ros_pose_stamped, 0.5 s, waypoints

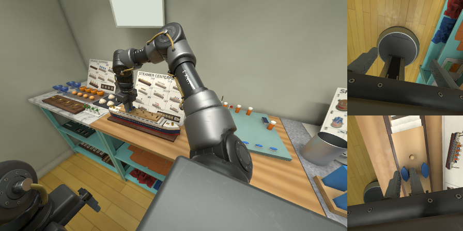R 594 -479 118, 17 1 -99, 6 -100 0, 19. L 316 -20 127, 0 0 -100, 0 -100 0, 110. Base. Head -63 35. Camera 90 -78 491, 37 -73 -58, -89 -45 0
right_pose: {position: {x: 0.5944, y: -0.4787, z: 0.1184}, orientation: {x: -0.996, y: -0.032, z: -0.085, w: 0.003}}
right_gripper: {position: 0.0194}
left_pose: {position: {x: 0.3163, y: -0.0205, z: 0.1270}, orientation: {x: -1.000, y: 0.000, z: 0.000, w: 0.000}}
left_gripper: {position: 0.1100}
base: {forward: 0.0000, left: 0.0000, turn_left: 0.000}
head: {pan: -1.099, tilt: 0.619}

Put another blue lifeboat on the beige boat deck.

right_pose: {position: {x: 0.5947, y: -0.4791, z: 0.1324}, orientation: {x: -0.996, y: -0.032, z: -0.084, w: 0.003}}
right_gripper: {position: 0.0240}
left_pose: {position: {x: 0.3166, y: -0.0208, z: 0.1406}, orientation: {x: -1.000, y: 0.000, z: 0.000, w: 0.000}}
base: {forward: -0.0001, left: 0.0002, turn_left: 0.000}
